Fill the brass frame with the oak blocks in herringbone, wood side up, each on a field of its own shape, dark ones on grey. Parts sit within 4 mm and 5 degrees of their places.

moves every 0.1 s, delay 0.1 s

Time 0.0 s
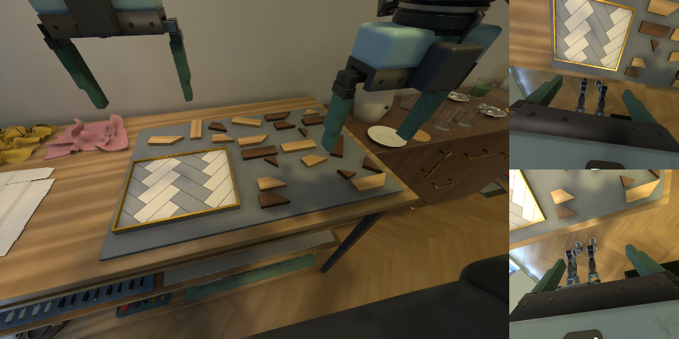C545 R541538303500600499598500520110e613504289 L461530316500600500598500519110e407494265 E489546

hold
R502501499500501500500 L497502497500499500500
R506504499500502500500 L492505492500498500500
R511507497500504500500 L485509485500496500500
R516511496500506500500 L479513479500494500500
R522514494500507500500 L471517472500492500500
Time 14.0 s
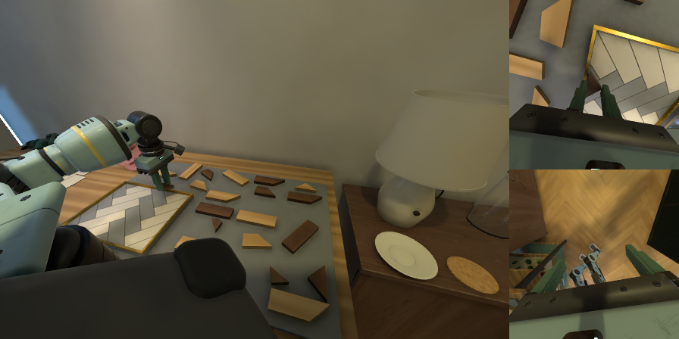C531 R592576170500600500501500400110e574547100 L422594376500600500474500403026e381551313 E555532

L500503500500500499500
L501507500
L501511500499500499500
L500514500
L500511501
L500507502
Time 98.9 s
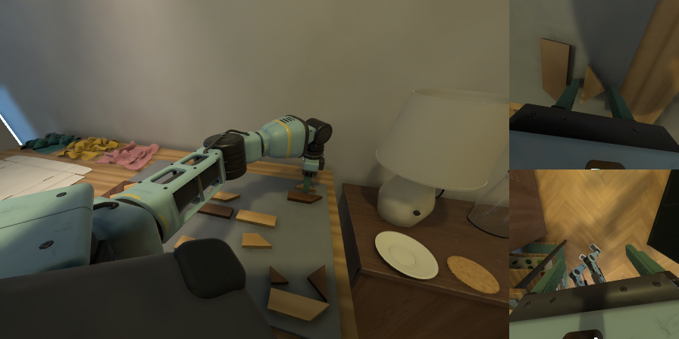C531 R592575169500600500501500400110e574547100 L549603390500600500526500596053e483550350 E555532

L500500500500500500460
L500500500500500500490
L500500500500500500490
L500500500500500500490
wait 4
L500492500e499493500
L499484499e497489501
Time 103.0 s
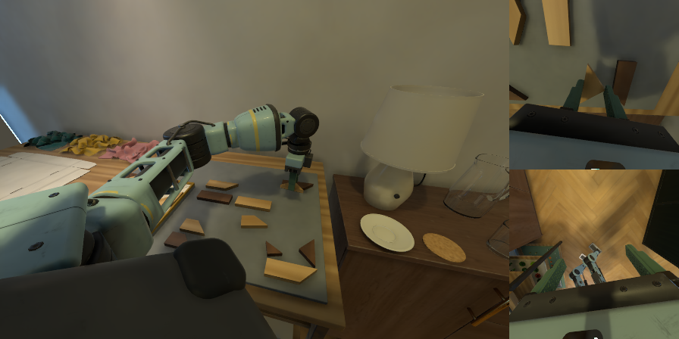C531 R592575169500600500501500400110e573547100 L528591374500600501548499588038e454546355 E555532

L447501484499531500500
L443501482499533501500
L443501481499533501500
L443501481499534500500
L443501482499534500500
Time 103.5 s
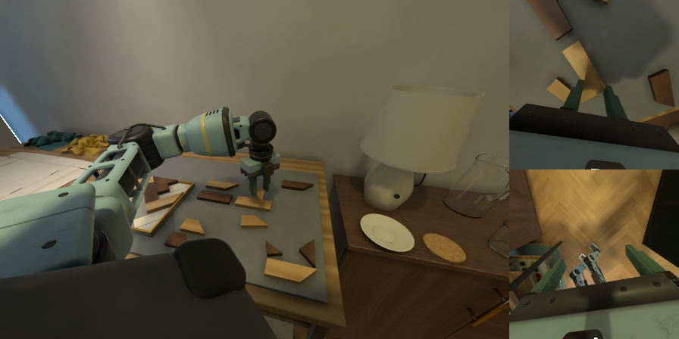C531 R592575169500600500501500400110e573547100 L498592364501600501589499545038e423546349 E555532

L442501482500534501500
L442501482500533501500
L444501482499533500500e448497463
L444501482499533500500e451501458
L443501482500534500500
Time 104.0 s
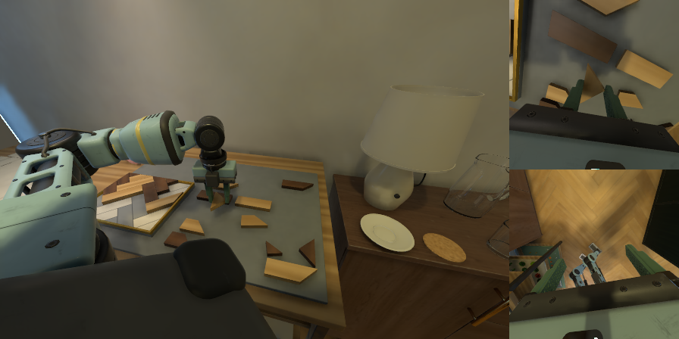C531 R592575169500600500501500400110e573547100 L467592354501600501599499483038e394544330 E555532

L442501482500534500500
L443501482499533501500e462500444
L445500482500533501500e468505442
L450500484500530500500e476504445
L456500486500526500500e483503451
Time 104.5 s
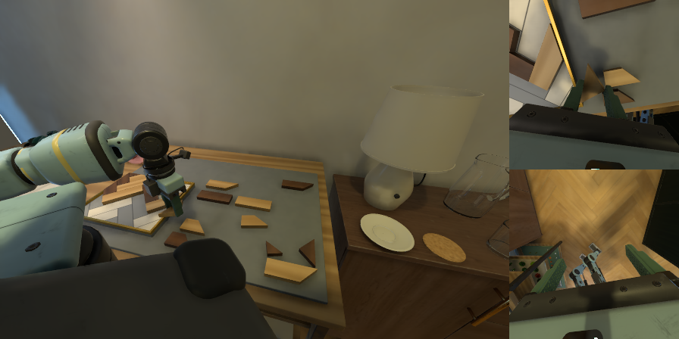C531 R592575169500600500501500400110e574547100 L437593344502600501571499430038e375545299 E555532

L467501490500519501500e489503464
L476503493500514501500e493503474
L484504496500510500500
L491503497500506500500
L496502499
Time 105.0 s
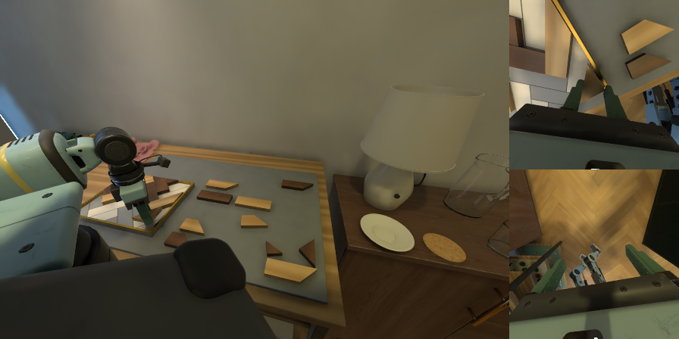C531 R592575169500600500501500400110e574547100 L425594340502600501552500414038e371546285 E555532

L499501500
hold
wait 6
L501500500
hold
hold
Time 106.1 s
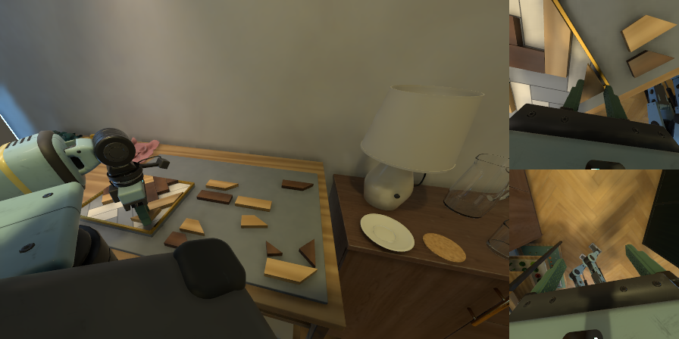C531 R592575169500600500501500400110e573547100 L425595340501600501552500414038e371546285 E555532

hold
L500502498
L501504497
L501509498
L500513499
L500511498
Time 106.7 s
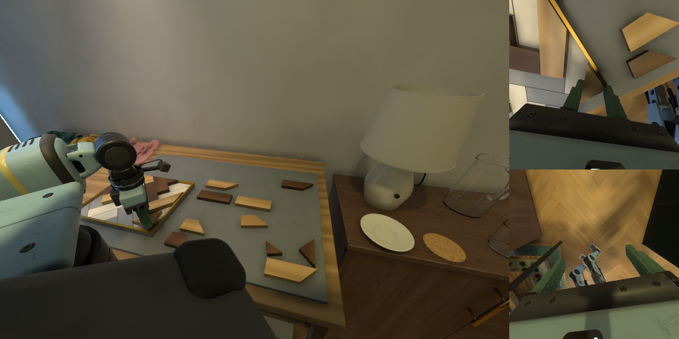C531 R592575169500600500501500400110e573547100 L426598339501600501552500414038e371546285 E555532

L501506497
L501503498500500501500
hold
hold
L501500500500500499510
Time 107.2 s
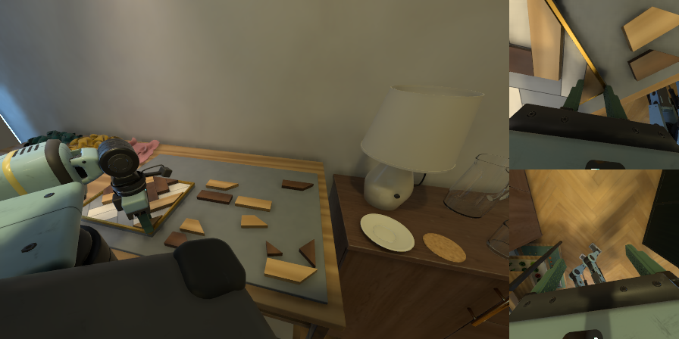C531 R592575169500600500501500400110e574547100 L426600338500600501552500414038e371546284 E555532

L501500500500500499507e500504499
Le500504500
hold
hold
hold
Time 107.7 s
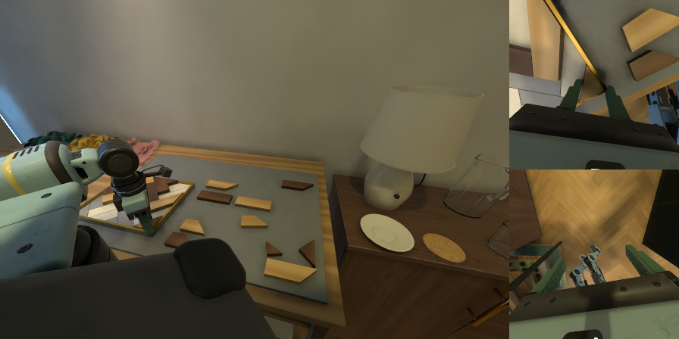C531 R592575169500600500501500400110e574547100 L426600339501600501552500414045e371547284 E555532

hold
L500494500
L501488500500500500508
L508486500500498500500
L517487500500497500500
L529491500500494500500e507498528
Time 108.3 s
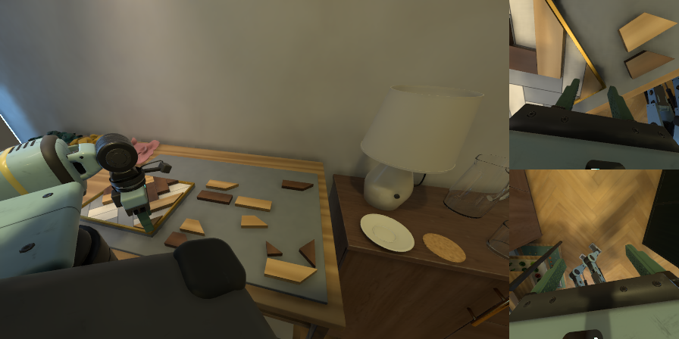C531 R592575169500600500501500400110e574547100 L429595339501600501553500415053e372546288 E555532

L540497499499492500500e511500540
L551500498499490500500e518498552
L559501497500488500500e527497561
L562501495500487500500e535498564
L562499494500487500500e542498563
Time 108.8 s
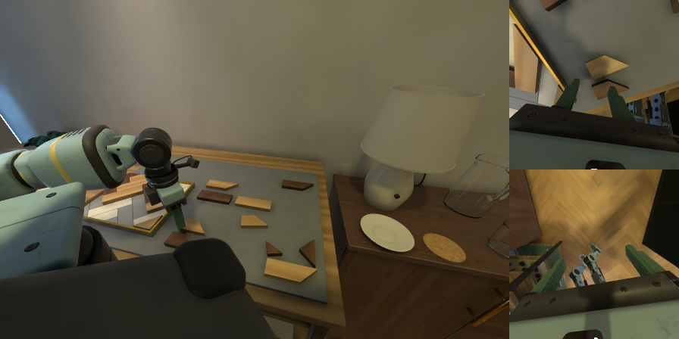C531 R592575169500600500501500400110e574547100 L454594338500600500567500426053e383544317 E555532

L561500493500487500500e550501560
L561500491500487500500
L561500490500487499500
L561500488500487499500
L560501487500487500500
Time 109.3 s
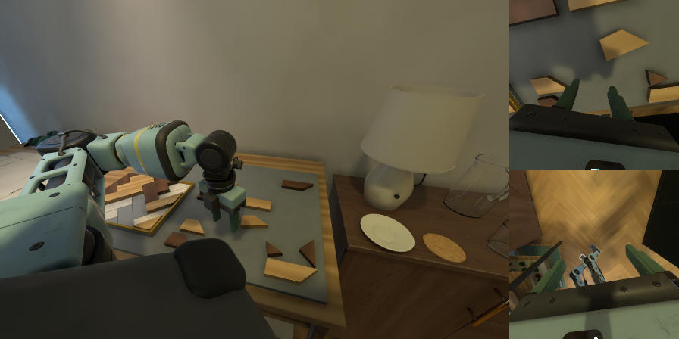C531 R592575169500600500501500400110e574547100 L487594333500600500583500444053e415545345 E555532

L561500486500487500500
L560500484500487499500
L558500483500487499500e567500511
L552501484500489500500
L543501486500491500500
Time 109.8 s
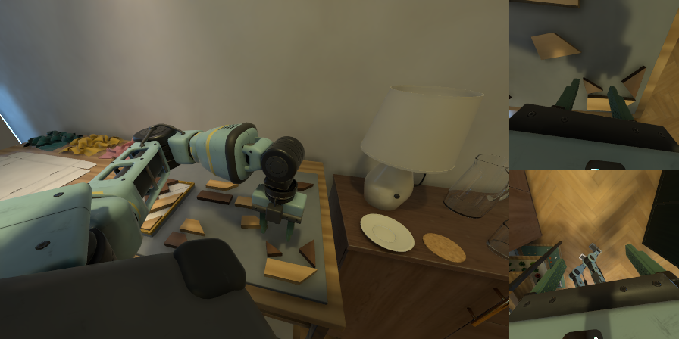C531 R592575169500600500501500400110e574547100 L519594325500600500594500466053e452546355 E555532

L533502489500493499500
L525503491500494499500
L515503495
L508503497500499499500
L504502499500499499500
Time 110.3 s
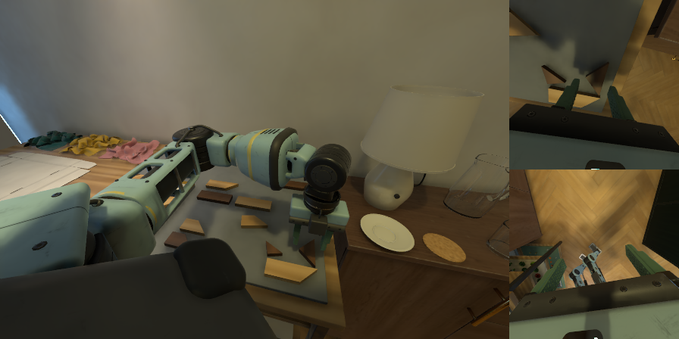C531 R592575169500600500501500400110e573547100 L534595321500600500597500476053e465547354 E555532

hold
L500500500
hold
hold
L498503502
L496506503
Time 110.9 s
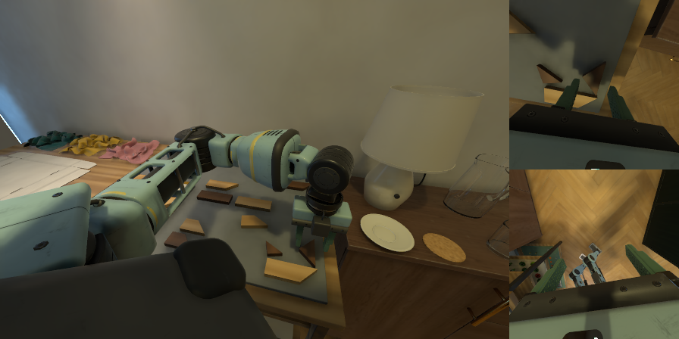C531 R592575169500600500501500400110e573547100 L534596321501600500597499477053e465548354 E555532

L497509503501500500500
L498510502
L500512501
L500513500
L500510500
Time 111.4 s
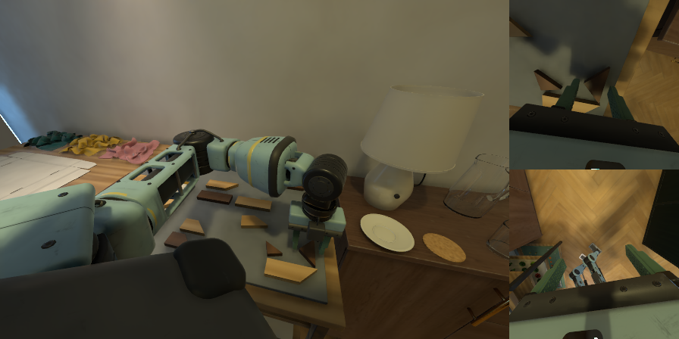C531 R592575169500600500501500400110e573547100 L533602322501600501597500477053e464550354 E555532

L500505500
hold
hold
L500500500500500500460
L500500500500500500460
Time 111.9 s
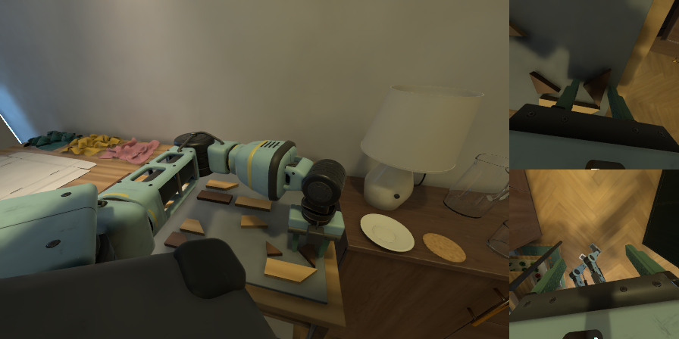C531 R592575169500600500501500400110e573547100 L533603322501600501597500477051e464551354 E555532

L500500500500500500460
L500500500500500500461
hold
hold
L500492500
L499484501e498490501
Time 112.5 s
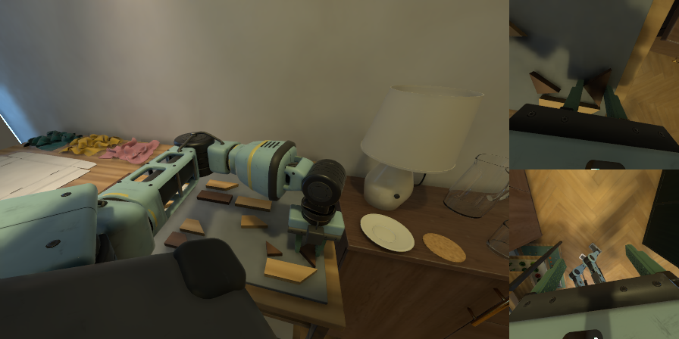C531 R592575169500600500501500400110e573547100 L533602322501600501597500477038e464551354 E555532

L493478502500499500500e494487501
L484478505500498500500
L473484508499496500500
L463492512499495500500
L453497515500494500500
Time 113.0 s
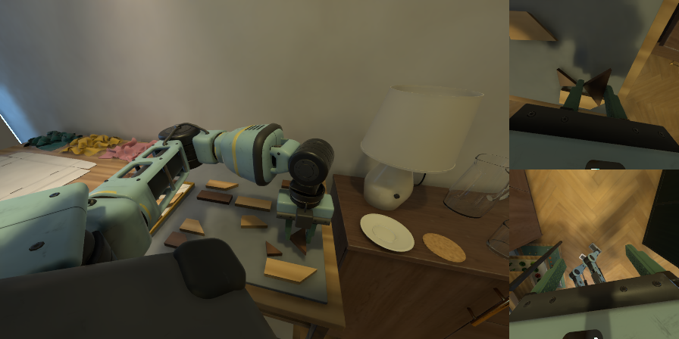C531 R592575169500600500501500400110e573547100 L522593325501600500598499482038e451546355 E555532

L447499516500493501500
L443500516500492501500
L443500516500492500500
L442500515500492500500
L442500515500493501500
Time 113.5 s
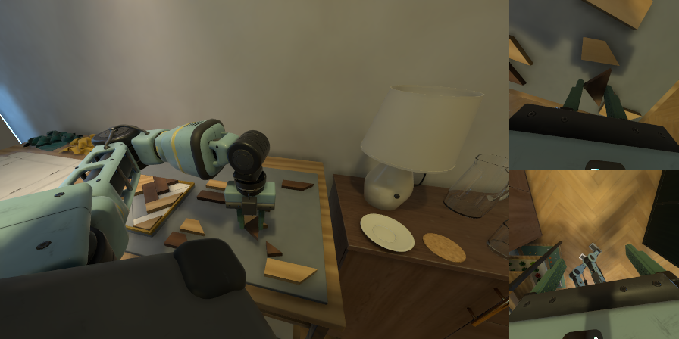C531 R592575169500600500501500400110e573547100 L491593333501600501600499497038e415545346 E555532

L442500515500493501500
L441499515500492500500e442500454
L441499514500492500500
L441500513500492500500
L441500513500492501500
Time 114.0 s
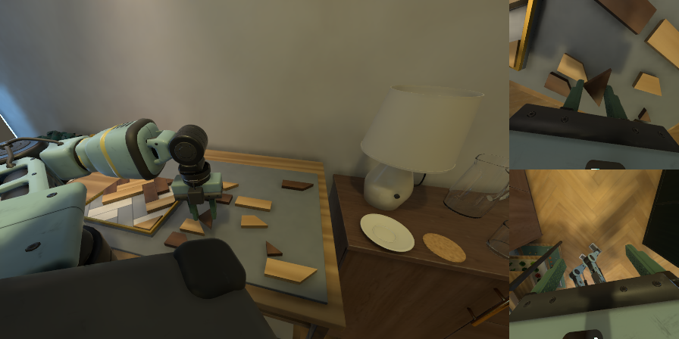C531 R592575169500600500501500400110e574547100 L460593341501600500599499511038e385544320 E555532

L441500512500492501500e469501448
L440500511500492501500e475503449
L441500511500492500500e482504454
L441500511500492501500e485502457
L441500510500492501500e489501462
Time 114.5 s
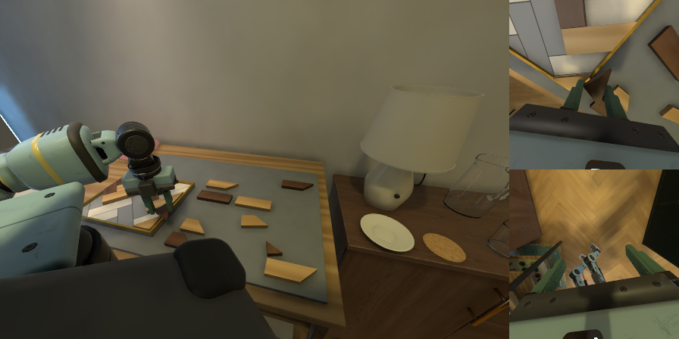C531 R592575169500600500501500400110e574547100 L428593347501600500597499526038e373545293 E555532

L441500509500493501500e493500468
L441500509500493500500e495500473
L441500508500492501500e497500479
L441500507500492501500e498500483
L441500507500492501500e499500489
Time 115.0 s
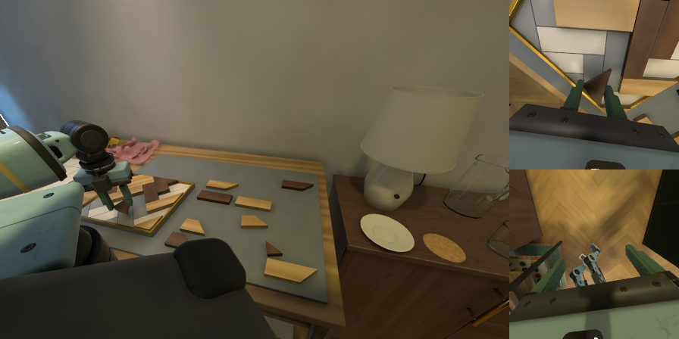C531 R592575169500600500501500400110e573547100 L395593351501600500592499539038e370546279 E555532

L442500507500492500500
L448500506500493501500
L456501505501494501500
L467502503501496501500
L476503502500497501500
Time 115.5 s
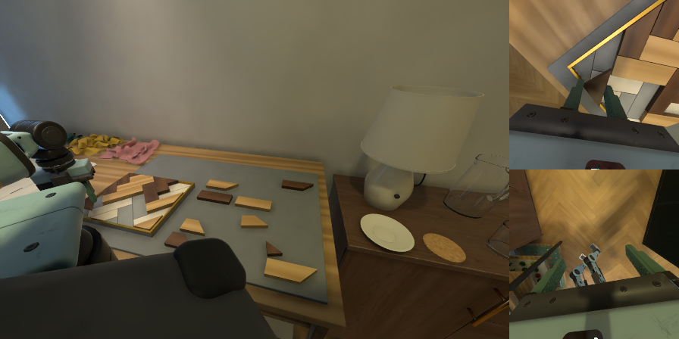C531 R592575169500600500501500400110e573547100 L369593354501600501587499550038e370545277 E555532

L485503502
L492502502500499500500
L496501501
hold
L500501500
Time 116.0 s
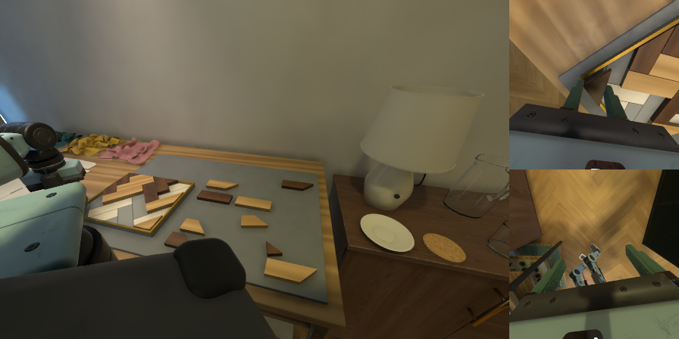C531 R592575169500600500501500400110e573547100 L364594354501600500586499552038e370545278 E555532

hold
hold
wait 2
L501502500
L501505500
L501509500e500508498
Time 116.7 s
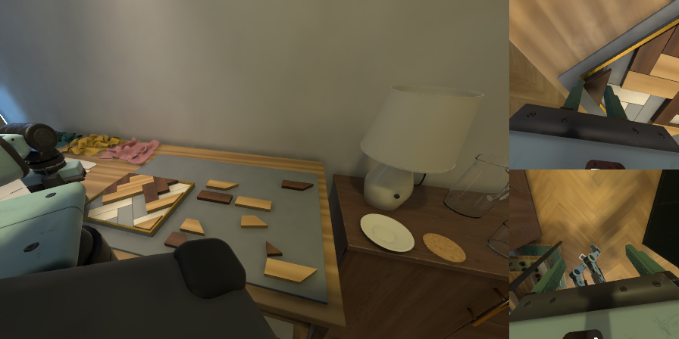C531 R592575169500600500501500400110e573547100 L365596354501600500586499552038e370545278 E555532

L500513500
L498511499501500501500
L498506498
L499502498500500500500
L499501500
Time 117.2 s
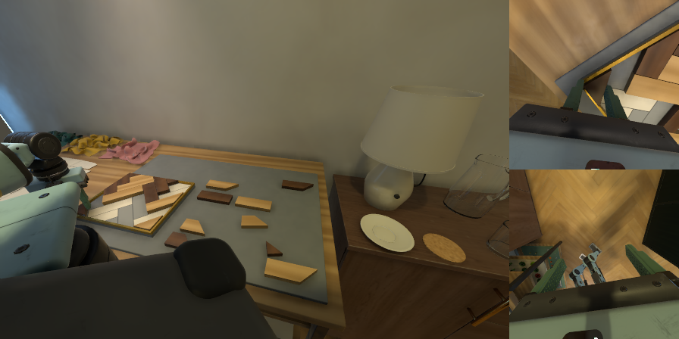C531 R592576169500600500501500400110e573547100 L364600354500600501585499552038e370548277 E555532

hold
L500500500500500500510
L500499500500500500507
hold
hold
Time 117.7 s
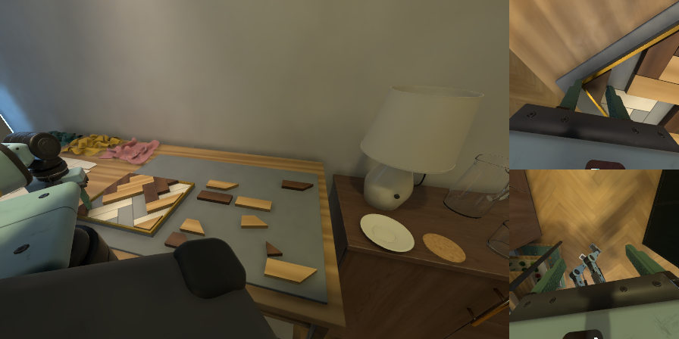C531 R592576169500600500501500400110e573547100 L364600354500600501586499552045e370548277 E555532

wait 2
L501495500
L502489500500500500508
L508485501500504500500
L517486502500509500500
L530491504500516500500
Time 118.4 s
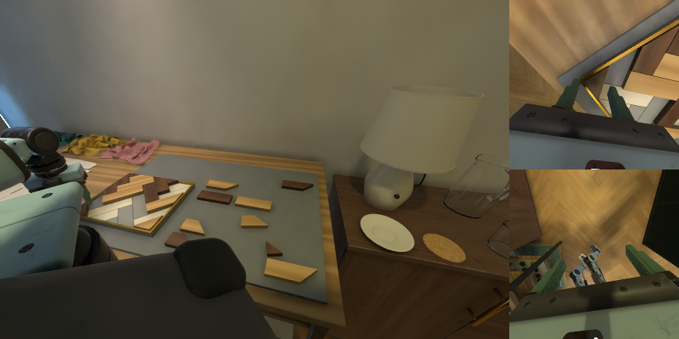C531 R592576169500600500501500400110e574547100 L367595354500600501588499548053e370546277 E555532

L541497505500522500500
L552500506500527500500e501503511
L560500507499531500500e502504517
L563500507499533500500e504502525
L564500507500534500500e505500528
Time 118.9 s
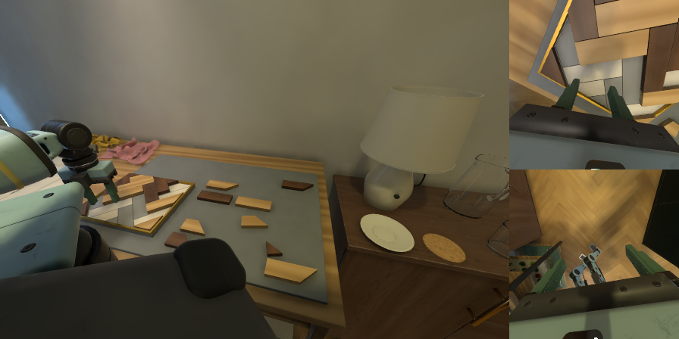C531 R592575169500600500501500400110e574547100 L393593357500600501600500502053e371546285 E555532

L564500507500534499500e507500532
L563501507499534499500e510500537
L563501507500534500500e514499541
L564500508500533500500e518500545
L563500507500533499500e523501547
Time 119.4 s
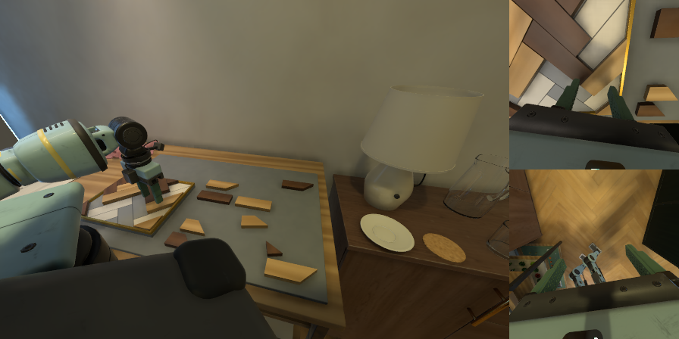C531 R592575169500600500501500400110e574547100 L427594361500600501581501441053e378545306 E555532

L564500507500533499500e527499547
L563500507500533500500e533499548
L563500507500533500500
L563499507500533499500
L562501506500533500500
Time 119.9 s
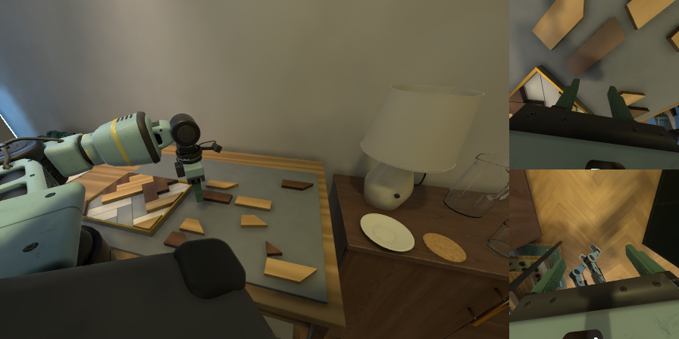C531 R592575169500600500501500400110e574547100 L461593365500600500531500405053e396545332 E555532

L556501506500529500500
L547501505500525499500
L536502504500519499500
L526503503501514500500
L516504502501509500500
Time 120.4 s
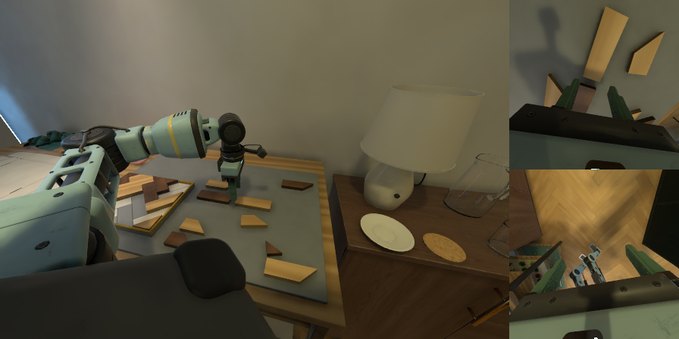C531 R592575169500600500501500400110e573547100 L487594368500600500483500401053e415545346 E555532

L509504501500505500500
L504502500
L502501500
L501500500500500499500
hold
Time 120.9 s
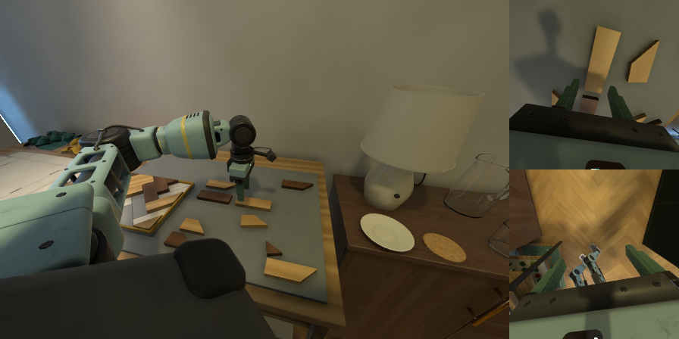C531 R592575169500600500501500400110e574547100 L491595368500600500477500403053e418546347 E555532

hold
L499506500
L499513499
L499516499
L500515499
